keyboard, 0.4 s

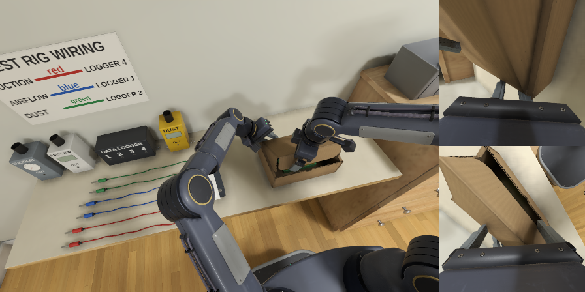R 200 572 370, -5 97 23, -39 19 -90, 110. L 140 638 472, 69 71 14, -69 71 -13, 25. Base. Camera 692, -8 81 58, 99 10 0

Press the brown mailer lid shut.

R> f12 s3 k3 l1 x1
